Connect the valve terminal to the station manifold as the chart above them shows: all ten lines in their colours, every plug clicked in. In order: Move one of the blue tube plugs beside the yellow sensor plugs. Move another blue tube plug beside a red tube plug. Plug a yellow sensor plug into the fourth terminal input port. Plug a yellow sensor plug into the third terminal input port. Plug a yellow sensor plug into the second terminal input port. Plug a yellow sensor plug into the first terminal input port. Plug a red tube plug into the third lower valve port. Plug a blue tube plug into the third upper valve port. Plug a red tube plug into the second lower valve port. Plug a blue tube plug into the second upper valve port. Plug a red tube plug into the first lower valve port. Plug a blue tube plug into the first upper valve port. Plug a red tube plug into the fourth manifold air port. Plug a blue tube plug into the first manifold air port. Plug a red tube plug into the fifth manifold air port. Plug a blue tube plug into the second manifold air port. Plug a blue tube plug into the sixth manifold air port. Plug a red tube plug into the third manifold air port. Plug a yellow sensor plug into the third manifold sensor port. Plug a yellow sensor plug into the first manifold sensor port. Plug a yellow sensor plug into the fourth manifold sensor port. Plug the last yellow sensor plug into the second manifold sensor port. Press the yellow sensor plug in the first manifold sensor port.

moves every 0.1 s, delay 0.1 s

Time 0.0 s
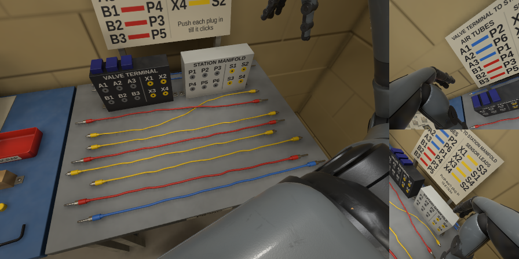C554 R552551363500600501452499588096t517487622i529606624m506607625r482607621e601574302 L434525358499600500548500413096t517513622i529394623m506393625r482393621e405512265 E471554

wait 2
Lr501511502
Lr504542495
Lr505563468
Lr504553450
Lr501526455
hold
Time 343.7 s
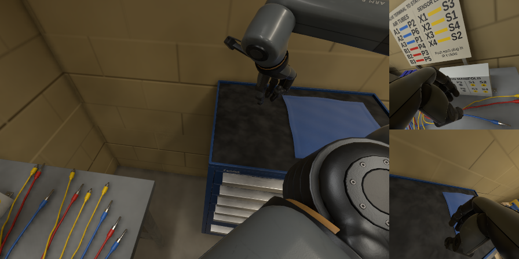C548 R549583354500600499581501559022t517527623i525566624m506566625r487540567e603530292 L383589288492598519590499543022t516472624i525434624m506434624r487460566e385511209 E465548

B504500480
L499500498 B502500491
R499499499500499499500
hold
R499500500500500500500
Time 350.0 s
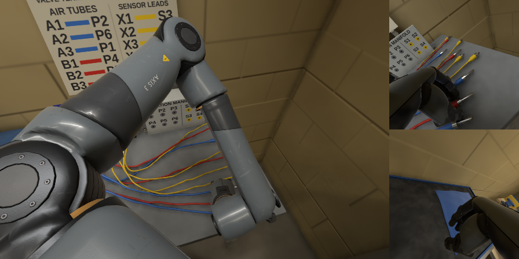C548 R632583225499600500583501444022t517527623i525566624m506566625r487540567e593530152 L523648307509600500509500400022t516472624i525434624m506434624r487460566e490541335 E535548

hold
Lm500498502
Lt501500500
hold
Lt501497500i500502500m500500502
L499504498t500495500i500504500m500503501
L499505498
Lt500495500i500504500m500503501
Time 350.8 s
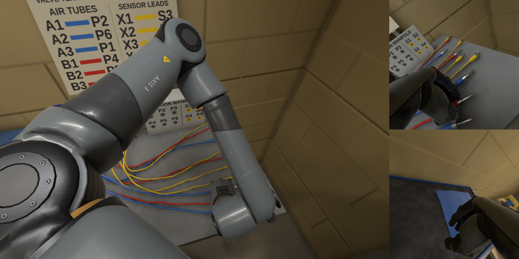C548 R632583225499600500583501444022t517527623i525566624m506566625r487540567e593529152 L523648307509600501509501400016t517469624i525437624m506436624r487460566e491541335 E535548

Lt500495500i500504500m500503501
Li500504500m500503501
L499505498t500494500i500505500m500503501
Lt500498500i500501500m500499501
L499506498t500490496i500504498m500502499r500500499
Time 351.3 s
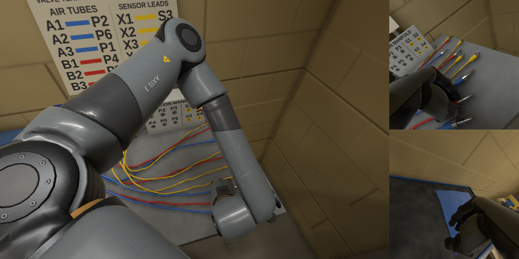C548 R632583225499600500583501444022t517527623i525566624m506566625r487540567e593530152 L523648307509600501509500400011t517467625i525440625m506438624r487460566e491541336 E535548

Lt501482493i499508497m500506497r500500497
Lt502477490i499511495m500510496
Lt502479492i499511496m500509497r500500497
Lr500500497
hold
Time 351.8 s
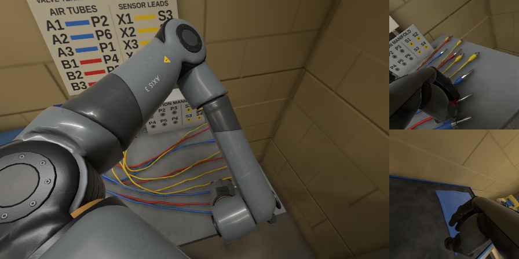C548 R632583225499600500583501444022t517527623i525566624m506566625r487540567e593530152 L523648307509600501509500400008t517464623i525440624m506439623r487460562e491541336 E535548

L499504499r500500497
L499501500
L499496500r500499497
L499489500
L500483500
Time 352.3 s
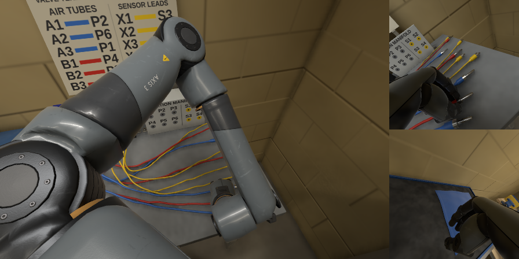C548 R632583225499600499583501444022t517527623i525566624m506566625r487540567e593529152 L523646306509600500509499400008t517464623i525440624m506439624r487459558e490539335 E535548

L500484501i499512496r500499498
L500489500
L500494500
hold
hold
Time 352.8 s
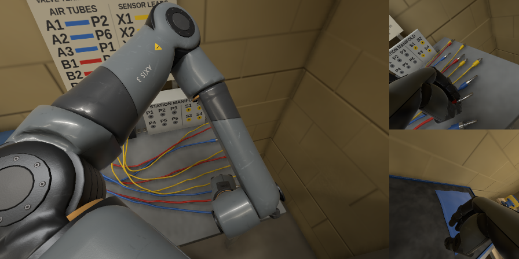C548 R632583225499600500583501444022t517527623i525566624m506566625r487540567e593529152 L523641306509600500509499400008t517464623i525440625m506439624r487458556e488535336 E535548

hold
L499497501500498499500
L497492502501495498500
L494486503501491496500
L490482505501487494500
L486480508500484493500
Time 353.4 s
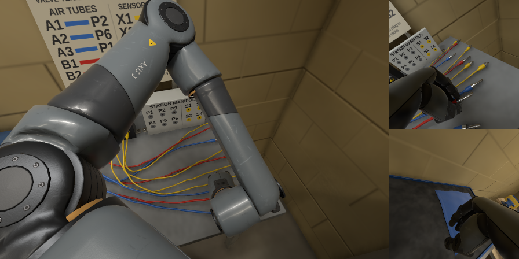C548 R632583225499600500583501444022t517527623i525566624m506566625r487540567e593529152 L521635308515599503522499402008t517464623i525440625m506439624r487458556e484533337 E535548

L482481510500483494500
L479484512500483495500
L478486514500482496500t504480493m500509496r500499500
L476489516500482497500
L475492517500482498500
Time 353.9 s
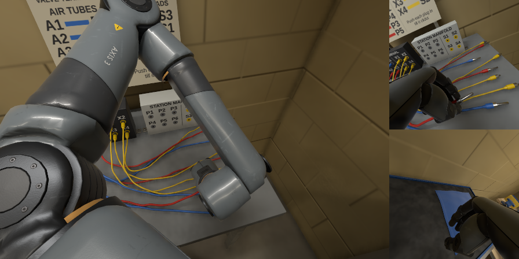C548 R632583225499600500583501444022t517527623i525566624m506566625r487540567e593530152 L510627315522597509552496415008t517464623i525440625m506439624r486457556e467528339 E535548

L475494517500482498500
L475495517499481499500e469494498
L474496517499481500500e468494497
L475498518499482500500e469497495
L475499518499482500500
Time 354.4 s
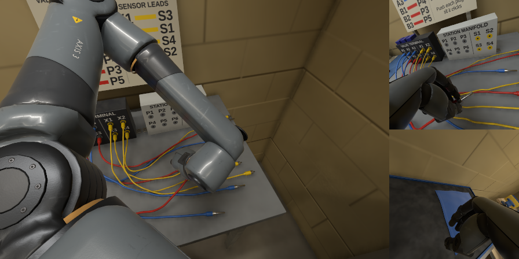C548 R632583225499600500583501444022t517527623i525566624m506566625r487540567e593530152 L496624324521597515578493438008t518464623i525440625m506439624r486457556e450525338 E535548

L475500519499482500500
L476502519499482501500
L476504519498481502500
L477505519498481502500
L478506519498482502500
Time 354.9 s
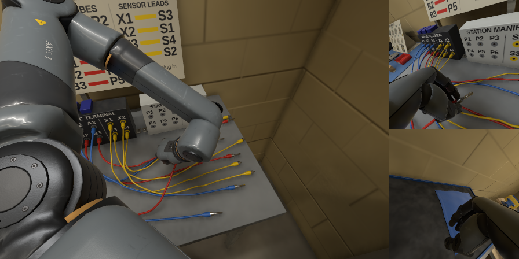C548 R632583225499600500583501444022t517527623i525566624m506566625r487540567e593530152 L483626335513598518595493468008t518464623i525440625m506439623r486457556e435526335 E535548

L479507519497483503500
L479509519496483504500
L480510519496483504500
L482511519496483505500e500504502
L484513519495483505500e504505504
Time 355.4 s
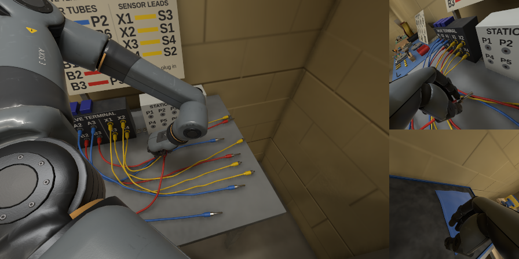C548 R632583225499600500583501444022t517527623i525566624m506566625r487540567e593529152 L472631345501599513600499500008t518464623i525440625m506439623r486457556e432529334 E535548

L485514519496483504500e506508505
L485515518496483503500e506509505
L487515516497485503500t502480492
L490512512498489502500
L494508508499492501500
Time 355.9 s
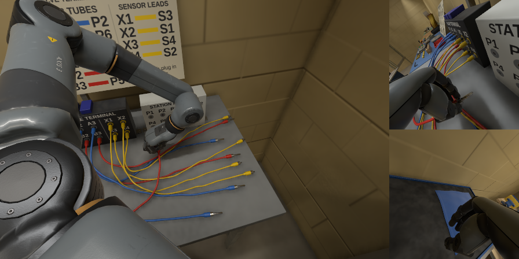C548 R632583225499600500583501444022t517527623i525566624m506566625r487540567e593529152 L464638353492600506596506528008t517464623i525440625m506439624r486457556e435534336 E535548

L498504504
hold
L500499500
hold
hold
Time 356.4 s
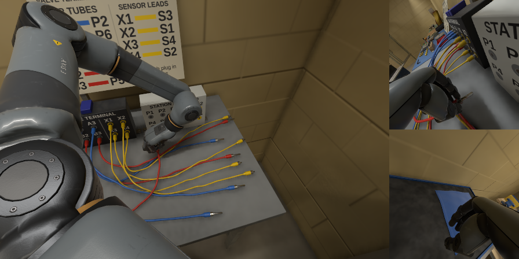C548 R632583225499600500583501444022t517527623i525566624m506566625r487540567e593529152 L464639355491599505595506532008t517464623i525440625m506439624r486457556e435535337 E535548

L499500504
L498499508
L496498514500501500500
L495497519500502500500
L494497522500502500500
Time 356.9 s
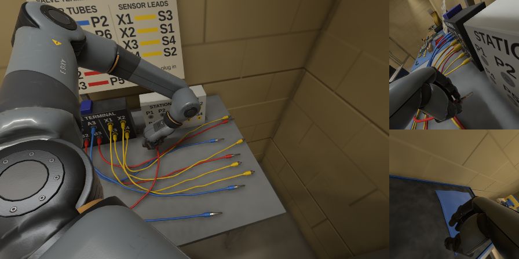C548 R632583225499600500583501444022t517527623i525566624m506566625r487540567e593529152 L462639360492600505595506530008t517464623i525440625m506439624r486457556e435535337 E535548

L494497523500502500500
L495497520
L496498515501501500500
L497499510
L498500507t502481493i499513495
